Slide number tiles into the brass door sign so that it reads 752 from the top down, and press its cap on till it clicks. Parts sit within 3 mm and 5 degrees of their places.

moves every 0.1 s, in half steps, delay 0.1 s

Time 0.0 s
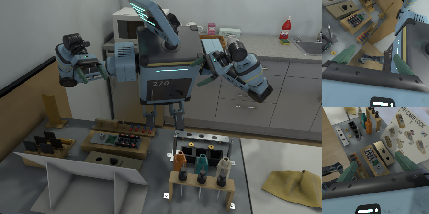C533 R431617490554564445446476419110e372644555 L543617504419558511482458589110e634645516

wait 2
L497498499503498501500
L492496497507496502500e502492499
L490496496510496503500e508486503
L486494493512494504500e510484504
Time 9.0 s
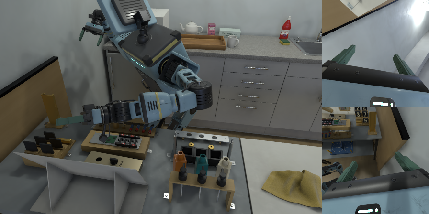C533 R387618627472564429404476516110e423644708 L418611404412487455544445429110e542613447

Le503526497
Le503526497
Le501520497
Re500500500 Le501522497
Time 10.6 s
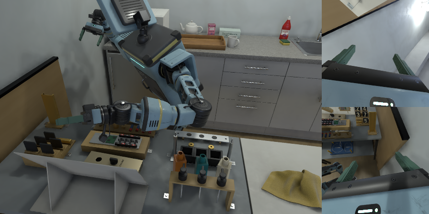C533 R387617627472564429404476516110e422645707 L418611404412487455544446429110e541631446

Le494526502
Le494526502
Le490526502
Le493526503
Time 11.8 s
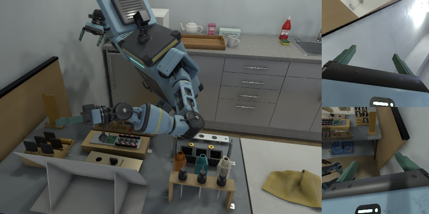C533 R387617627472564429404476516110e422645707 L418612404411488455543446428099e535649449

L465530536519512482460
L459536544522514479460
L455542550525518477471
L455544548525518475500
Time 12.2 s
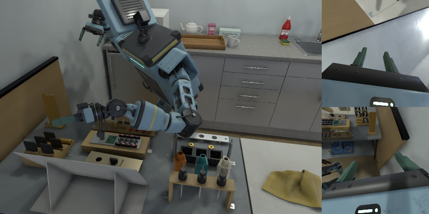C533 R387617627472564429404476516110e422645707 L410619413407506464529452417041e532645447

L455542548525516475500
L455542550525516475500
L455542550525516477500
L458540551525518477500
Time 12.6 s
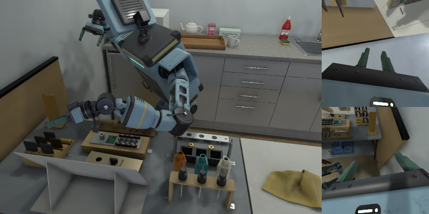C533 R387618627472564429404476516110e422645707 L400628424407529480509465407034e523643446

L458540551525518475500
L457544549525516475500
L452554551525516477500
L448568548523516478500
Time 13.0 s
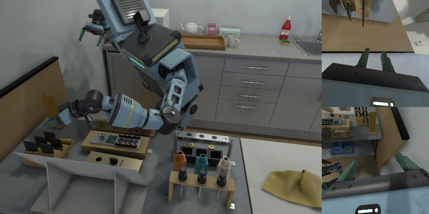C533 R387617627472564429404476516110e422645707 L390638435412548499492483402034e510643448

L446580538518514480500
L451582528514510486500
L460574518510506492500
L473552508507502495500
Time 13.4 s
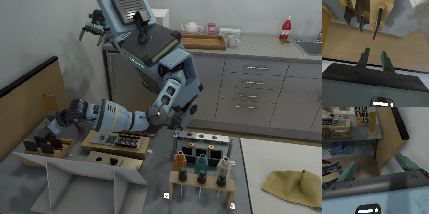C533 R387618627472564429404476516110e422645707 L379655443419558514481498402034e496646452

L486528503
L498508501
L502502499
hold
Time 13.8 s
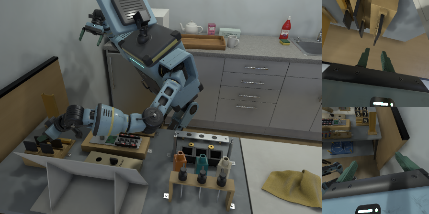C533 R387617627472564429404476516110e422645707 L377660444420558516481500402034e492648455

hold
hold
L494516502
L489534504e495506504
L490550506
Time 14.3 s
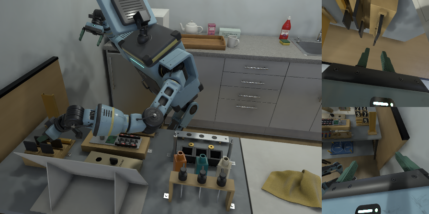C533 R387617627472564429404476516110e422645707 L376661443420558516481500402034e492649455

L493550503
L494546502
L498532501
L500518500
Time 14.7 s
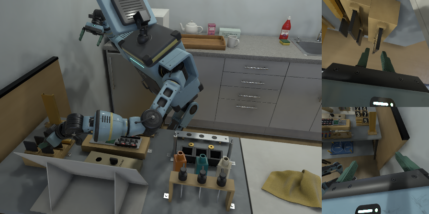C533 R387618627472564429404476516110e422645707 L374672444420558516481500402034e492652456

hold
hold
hold
L500500500499500498466
hold
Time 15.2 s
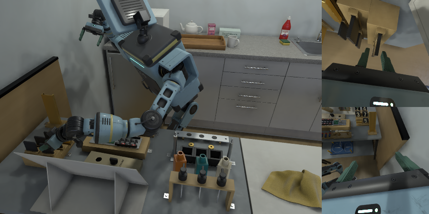C533 R387618627472564429404476516110e422645707 L374674444420558516481500402034e492654457

hold
hold
hold
hold
L500486500
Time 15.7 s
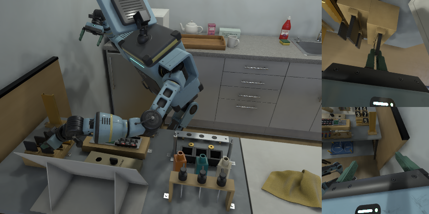C533 R387618627472564429404476516110e422645707 L374674444421559515481500402007e491653457

L501464502
L496438512
L489420532
L482420559499500498500
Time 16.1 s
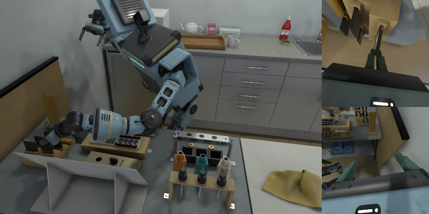C533 R387617627472564429404476516110e422645707 L374664446421559515481500402007e490649456

L476436581499500496500
L472448593500500496500e468472511
L472452597500500496500e462468513
L472454597498500494500
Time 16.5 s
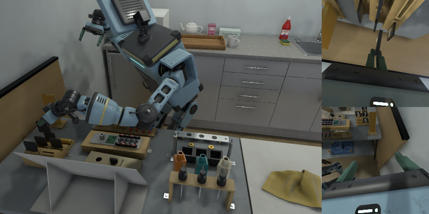C533 R387617627472564429404476516110e422644707 L369652461422561515481500402007e485644457

L472454597
L472452597500500496500
L473456595500500496500
L471454595499500496500
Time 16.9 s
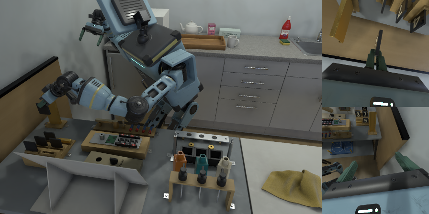C533 R387618627472564429404476516110e422645707 L364642482424564514481500402007e475638462

L471454595499500496500
L472458597500500496500
L472470597500500496500e450460552
L474488588499500496500
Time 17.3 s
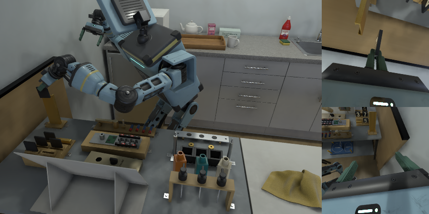C533 R387618627472564429404476516110e422644707 L358632504427566514481500402007e463630472

L482508568
L489520539
L495516515
hold
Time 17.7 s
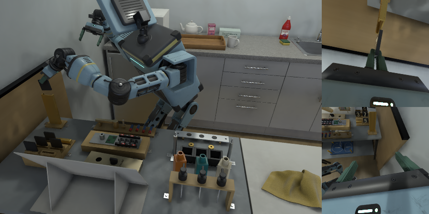C533 R387618627472564429404476516110e422645707 L353633519428568513482500402007e457627480

hold
L500500500
hold
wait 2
L502514499
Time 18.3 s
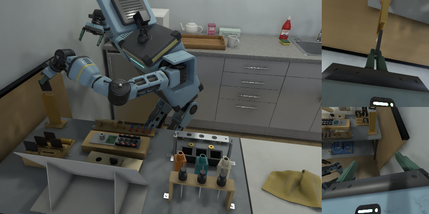C533 R387618627472564429404476516110e422645707 L353634519428568514481500402007e456628481

L504528499
L504528499
L501518497
L497508499
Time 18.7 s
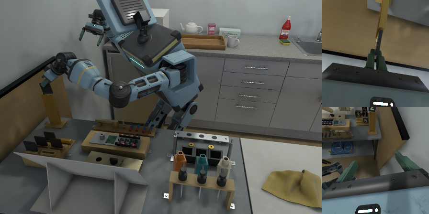C533 R387618627472564429404476516110e422645707 L354638519428568513482500402007e457631480

L495502498
L491500499
L487502499
L491506499501500502500
